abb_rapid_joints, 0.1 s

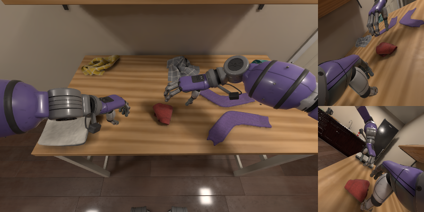R joints 84 49 -75 91 126 -50 -74, 479 -75 896, 1 37 -93, 1 93 37, 77, tips 15 0 125, 21 93 126, 4 93 126, -13 93 121. L joints 108 64 -113 128 37 -41 52, 420 150 862, 1 -1 -100, -82 57 -1, 32, tips 15 -23 124, 21 -70 125, 4 -70 125, -13 -70 121. Torso joints 437. Base. Head 0 54. Camera 157 0 1310, 58 0 -81, 0 -100 0
T_ROB_R: MoveAbsJ [84.4,49.1,-75.2,91.3,126.2,-50.3,-74.2], vmax, fine, tool0;
T_ROB_R: g_MoveTo 77.3;
T_ROB_R: Set_thumb [14.9,0.5,124.8];
T_ROB_R: Set_index [21.5,92.6,125.5];
T_ROB_R: Set_middle [4.0,92.9,125.5];
T_ROB_R: Set_ring [-12.6,93.4,121.3];
T_ROB_L: MoveAbsJ [107.8,64.1,-112.9,128.2,37.1,-41.1,52.3], vmax, fine, tool0;
T_ROB_L: g_MoveTo 31.7;
T_ROB_L: Set_thumb [14.9,-23.5,124.1];
T_ROB_L: Set_index [21.0,-70.3,125.1];
T_ROB_L: Set_middle [3.9,-70.0,125.1];
T_ROB_L: Set_ring [-12.7,-70.3,121.3];
Set_torso [436.7];
Set_base [0.0,0.0,0.0];
Set_head [0.0,54.5];

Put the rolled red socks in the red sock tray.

T_ROB_R: MoveAbsJ [85.4,48.1,-76.5,91.6,124.1,-49.8,-72.2], vmax, fine, tool0;
T_ROB_R: g_MoveTo 80.2;
T_ROB_R: Set_thumb [14.9,-1.5,124.8];
T_ROB_R: Set_index [21.5,94.6,125.5];
T_ROB_R: Set_middle [4.0,94.9,125.5];
T_ROB_R: Set_ring [-12.6,95.4,121.3];
T_ROB_L: MoveAbsJ [107.8,64.1,-112.9,128.2,37.2,-41.0,52.2], vmax, fine, tool0;
T_ROB_L: Set_index [20.7,-70.0,124.9];
T_ROB_L: Set_middle [3.8,-70.1,125.1];
Set_base [0.0,-0.1,0.0];
